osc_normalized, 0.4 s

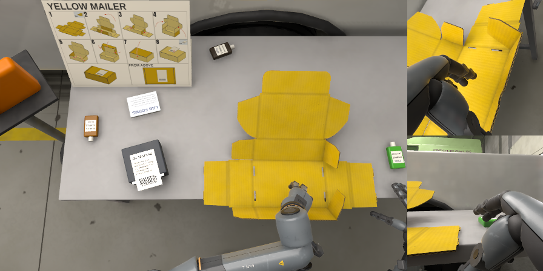R 491 -304 10, 68 52 -52, 72 -36 59, 96, tips 17 -13 122, 29 106 123, 6 107 125, -18 107 121. L 451 25 81, -15 11 -98, -79 59 19, 96, tips 17 13 122, 29 -106 123, 6 -107 125, -18 -107 121. Base. Camera 423 293 1014, 25 0 -97, 4 -100 1

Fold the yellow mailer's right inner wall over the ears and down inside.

[0.060, 0.039, 0.001, 0.000, 0.000, 0.000, -1.00, 0.000, 0.000, 0.000, 0.000, 0.000, 0.000, 0.000, 0.000, 0.000, 0.000, 0.000, 0.000, -0.033, -0.022, -0.289, -0.061, 0.001, 0.259, -1.00, 0.000, 0.000, 0.000, 0.000, 0.000, 0.000, 0.000, 0.000, 0.000, 0.000, 0.000, 0.000, 0.000, 0.000, 0.000]
